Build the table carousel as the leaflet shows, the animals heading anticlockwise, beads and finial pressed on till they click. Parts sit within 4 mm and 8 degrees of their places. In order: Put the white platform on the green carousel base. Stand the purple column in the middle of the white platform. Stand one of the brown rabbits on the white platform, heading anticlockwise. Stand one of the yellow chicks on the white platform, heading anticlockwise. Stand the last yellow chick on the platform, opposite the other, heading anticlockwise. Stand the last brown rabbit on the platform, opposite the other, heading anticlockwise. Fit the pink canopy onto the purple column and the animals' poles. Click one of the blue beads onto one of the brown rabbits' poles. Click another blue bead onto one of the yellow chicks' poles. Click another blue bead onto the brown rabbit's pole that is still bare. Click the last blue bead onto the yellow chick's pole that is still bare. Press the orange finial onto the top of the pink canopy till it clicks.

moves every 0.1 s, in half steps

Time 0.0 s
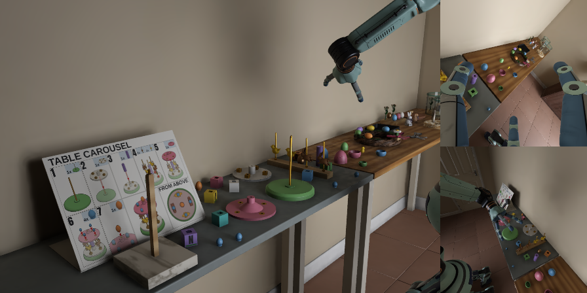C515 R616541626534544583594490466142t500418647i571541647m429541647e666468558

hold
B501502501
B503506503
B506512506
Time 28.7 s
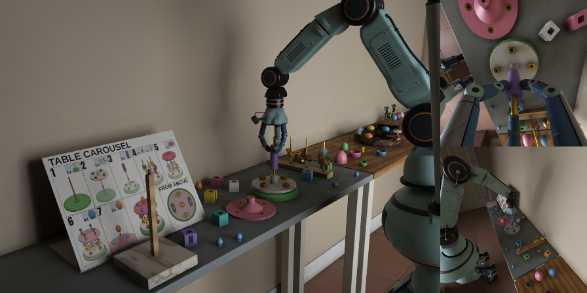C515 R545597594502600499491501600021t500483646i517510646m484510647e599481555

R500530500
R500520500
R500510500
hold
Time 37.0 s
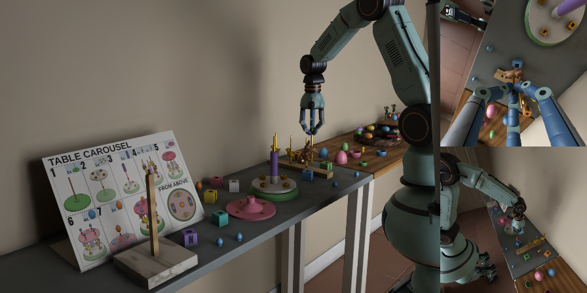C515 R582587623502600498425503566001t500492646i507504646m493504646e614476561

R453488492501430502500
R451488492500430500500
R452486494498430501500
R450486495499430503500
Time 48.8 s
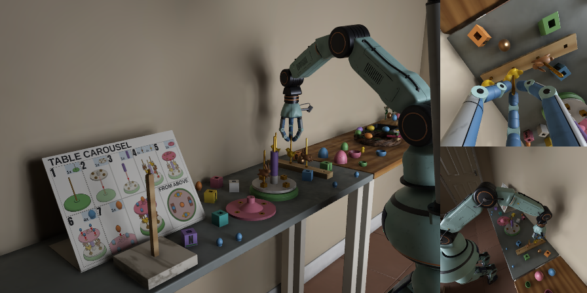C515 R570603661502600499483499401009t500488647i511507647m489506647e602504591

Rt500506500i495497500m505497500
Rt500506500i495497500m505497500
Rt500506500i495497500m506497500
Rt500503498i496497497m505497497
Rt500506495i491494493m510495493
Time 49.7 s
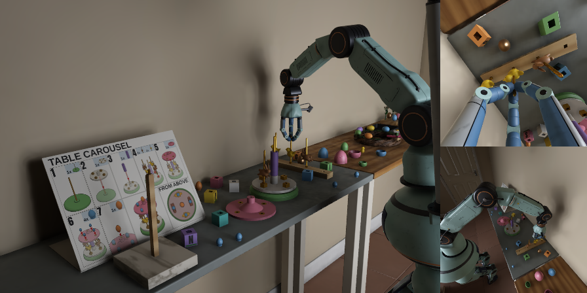C515 R571603661502600499483499401001t500493646i508504647m493504646e602504591

hold
hold
R500480500
R499462498500502500500
R495452491500512500500
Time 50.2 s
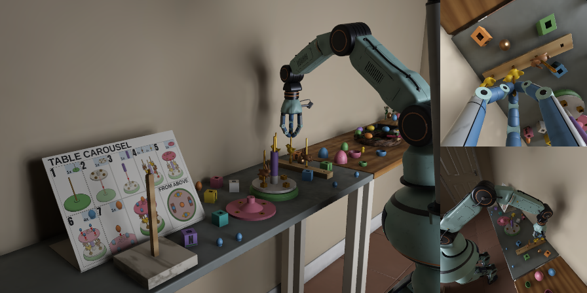C515 R570598661502600499482499402001t500493646i508505646m493504646e603502590

R489450478500524500500
R481462454500542500500
R476478432500558500500
R477486421500566500500
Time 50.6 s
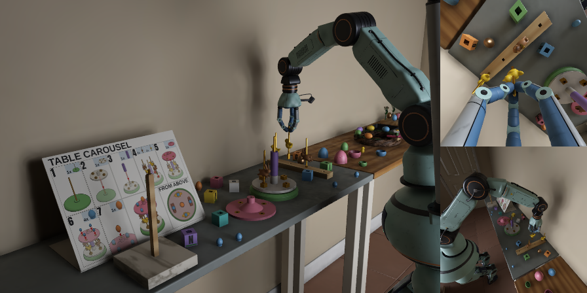C515 R566591650502600499448501414001t500493646i508505646m493504646e603495582

R483490419500570500500
R489490418500568500500
R492490414498570501500
R491488406498568501500
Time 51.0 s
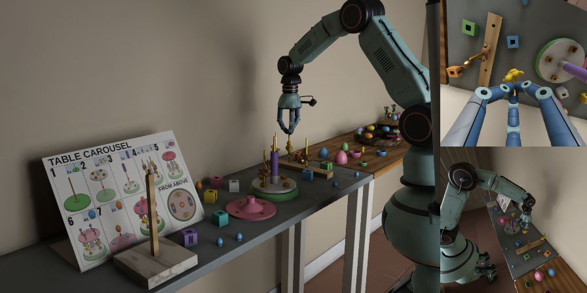C515 R564589631502600500412502452001t500493646i508505646m493504646e604485570

R491486398500564500500
R491482392500556500500
R490480390498546501500
R487480391498538501500
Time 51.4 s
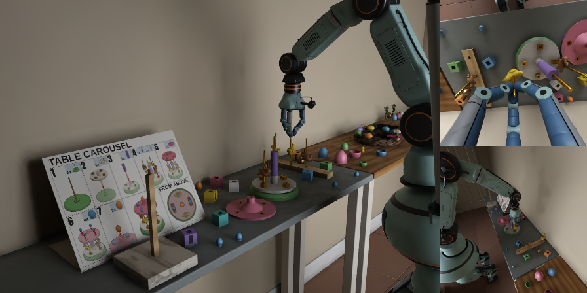C515 R562585607502600500401502490001t500493646i508505646m493504646e609476555

R481480393498534501500
R475482407498530501500
R471486421498530501500
R474490443498526501500
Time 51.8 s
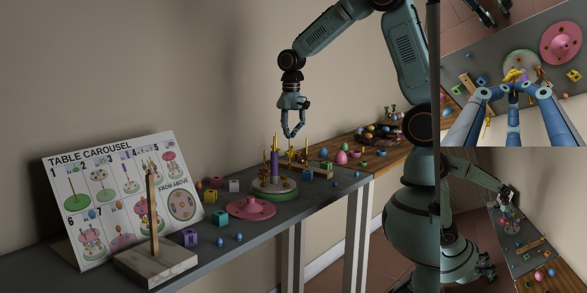C515 R557581588502600501401502513001t500493646i508505646m493504646e613471544

R478494465498520501500
R488498483
hold
hold
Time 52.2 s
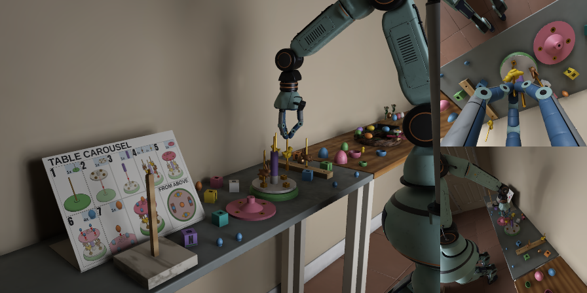C515 R555581584502600500402502520001t500493646i508505646m493504646e614471543

hold
Rm513495493
hold
hold
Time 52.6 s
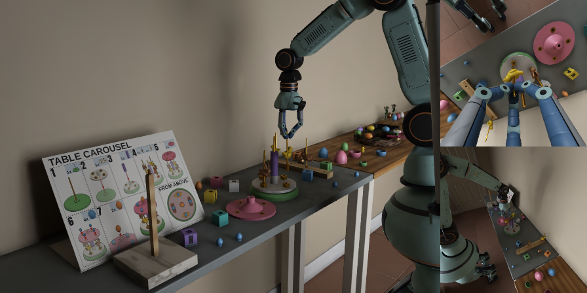C515 R555581584502600500402502520001t500493646i508505647m493504647e613471543

R500514500
R500528500499496503500
R500536500
R501536502499496503500
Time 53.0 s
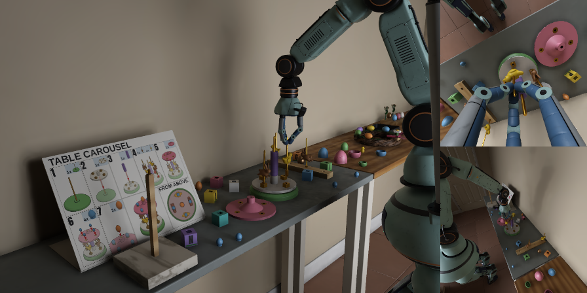C515 R555587584500600499402501517001t500493646i508505647m493504647e612472544

R501532502499496503500
R501524502499496503500
R500512500
R502504499i486494492
